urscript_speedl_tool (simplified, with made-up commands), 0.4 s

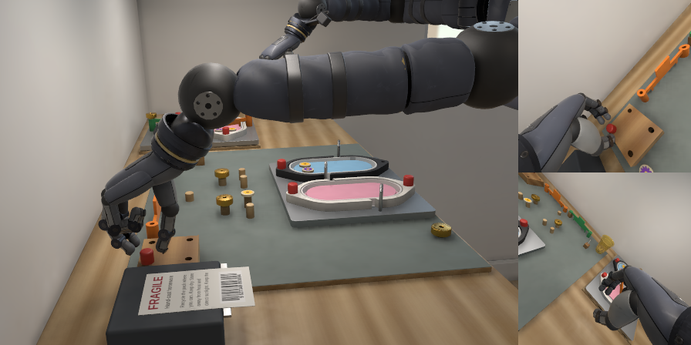R 41 214 1250, 0 100 0, -94 0 -35, 34, tips 15 22 124, 24 71 126, 6 71 125, -10 40 66, -22 39 60. L -157 294 573, 0 100 0, 99 0 -16, 26, tips 15 -26 124, 24 -67 125, 6 -67 125, -10 -40 66, -21 -39 60. Base. Camera 360, -1 33 94, 100 3 0

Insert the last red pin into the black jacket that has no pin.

right: speedl(in_tool([0.000, 0.000, 0.000, 0.00, 0.00, 0.00]), a=5)
right: rq_move(166)
right: set_thumb([0.000, 0.000, 0.000])
right: set_index([0.000, 0.000, 0.000])
right: set_middle([0.000, 0.000, 0.000])
right: set_ring([0.000, 0.000, 0.000])
right: set_little([0.000, 0.000, 0.000])
left: speedl(in_tool([-0.002, 0.001, 0.031, 0.00, 0.00, 0.00]), a=5)
left: rq_move(187)
left: set_thumb([0.000, 0.000, 0.000])
left: set_index([0.000, 0.000, 0.000])
left: set_middle([0.000, 0.000, 0.000])
left: set_ring([0.000, 0.000, 0.000])
left: set_little([0.000, 0.000, 0.000])
set_base([0.000, 0.000, 0.000])
